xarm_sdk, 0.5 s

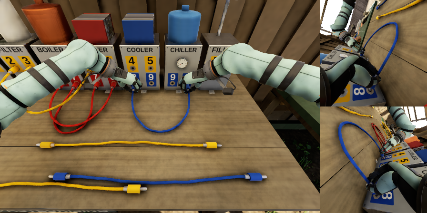R 679 -109 47, 37 3 -93, 10 99 7, 6, tips 12 28 104, 22 43 105, 4 50 105. L 679 109 44, 34 -10 -93, 10 99 -6, 7, tips 14 -31 103, 17 -49 104, 3 -52 105. Base. Head 0 27. Camera 254 0 389, 70 0 -72, 0 -100 0
right.set_servo_cartesian([679.0, -108.9, 46.6, 175.7, 21.2, 172.6])
right.set_gripper_position(66)
right.move_thumb(12.2, 27.7, 104.2)
right.move_index(22.0, 43.1, 104.9)
right.move_middle(3.8, 50.1, 105.1)
left.set_servo_cartesian([679.3, 109.1, 44.2, -176.1, 20.5, 175.5])
left.set_gripper_position(76)
left.move_thumb(13.9, -31.0, 103.3)
left.move_index(17.3, -49.4, 104.3)
left.move_middle(3.4, -52.1, 105.3)
base.move(0.0, 0.0, 0.0)
head.move(0.0, 27.1)

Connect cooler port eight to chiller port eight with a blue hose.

right.set_servo_cartesian([689.6, -109.2, 45.0, 175.7, 21.3, 172.6])
right.set_gripper_position(0)
right.move_thumb(14.4, 46.6, 97.2)
right.move_index(16.9, 32.3, 99.5)
right.move_middle(3.9, 43.9, 102.5)
left.set_servo_cartesian([690.8, 109.1, 43.6, -176.3, 21.6, 175.9])
left.set_gripper_position(0)
left.move_thumb(15.0, -45.9, 97.4)
left.move_index(16.9, -41.0, 101.2)
left.move_middle(3.2, -45.8, 102.1)
base.move(0.0, -0.1, 0.0)
head.move(0.1, 27.2)
